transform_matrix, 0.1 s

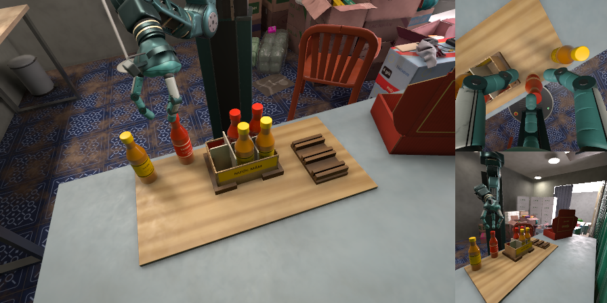R 484 -82 1047, 31 -6 -95, -62 -77 -15, 44, tips 0 -31 152, 26 15 153, -26 15 153. Base. Camera 913 137 1398, -65 -12 -75, -8 99 -8
matrix: 0.724 -0.619 0.305 0.484 -0.633 -0.771 -0.063 -0.082 0.274 -0.148 -0.950 1.047; gripper: 0.044; thumb: 0.000 -0.031 0.152; index: 0.026 0.015 0.153; middle: -0.026 0.015 0.153
base: 0.000 0.000 0.000

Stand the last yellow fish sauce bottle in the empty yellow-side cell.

matrix: 0.646 -0.698 0.309 0.499 -0.707 -0.699 -0.101 -0.133 0.287 -0.154 -0.946 1.046; thumb: 0.000 -0.030 0.153; middle: -0.027 0.015 0.153
